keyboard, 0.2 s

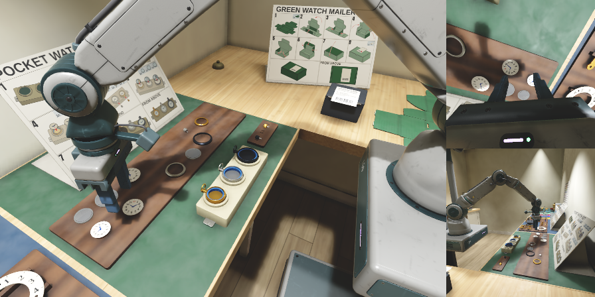R -192 380 317, 1 100 -1, -8 -1 -100, 48. Base. Camera 468, 1 64 77, 100 -2 0

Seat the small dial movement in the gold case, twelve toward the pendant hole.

> a29 f7 s20 q3
